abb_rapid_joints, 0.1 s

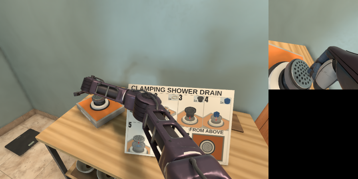R joints 80 34 -75 62 26 -72 63, 708 -307 124, 20 -28 -94, 81 -49 31, 0, tips 18 37 67, 15 39 104, 5 36 63, -9 34 55, -19 32 50. Torso joints 618. Base. Head -41 31. Camera 121 -62 522, 64 -56 -52, -66 -75 0
MoveAbsJ [80.1,33.8,-74.7,61.8,26.0,-72.3,62.7], vmax, fine, tool0;
g_MoveTo 0.0;
Set_thumb [17.9,36.8,67.4];
Set_index [14.8,38.7,104.1];
Set_middle [4.8,36.4,62.8];
Set_ring [-8.9,33.8,55.3];
Set_little [-18.8,32.3,49.8];
Set_torso [618.0];
Set_base [0.0,0.0,0.0];
Set_head [-41.3,31.4];

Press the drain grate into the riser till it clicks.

MoveAbsJ [82.8,35.8,-71.6,64.8,28.2,-73.2,61.0], vmax, fine, tool0;
Set_thumb [17.8,36.8,67.2];
Set_index [14.9,39.8,104.2];
Set_middle [5.0,36.6,63.0];
Set_ring [-8.8,33.8,55.2];
Set_little [-18.7,32.4,49.7];
Set_base [0.0,0.1,0.0];
